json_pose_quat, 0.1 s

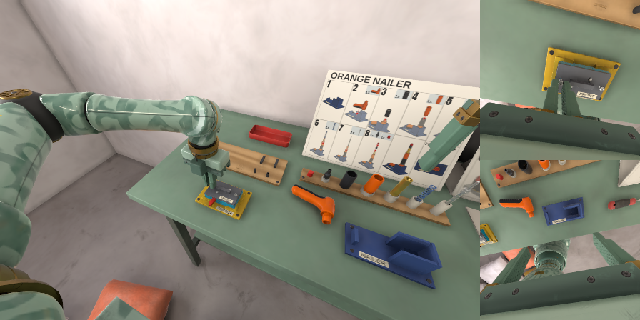R 469 -200 279, -1 -1 -100, 0 -100 1, 110. L 459 239 58, 0 1 -100, -3 -100 -1, 8. Base. Head 24 43. Camera 200 33 448, 67 29 -69, 40 -92 0
{"right": {"position": [0.469, -0.200, 0.279], "rotation": [0.003, 1.000, 0.000, -0.003], "gripper": 0.110}, "left": {"position": [0.459, 0.239, 0.058], "rotation": [0.004, -1.000, 0.015, 0.002], "gripper": 0.008}, "base": [0.000, 0.000, 0.000], "head": [0.412, 0.756]}

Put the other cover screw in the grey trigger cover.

{"left": {"position": [0.458, 0.239, 0.052], "gripper": 0.006}}
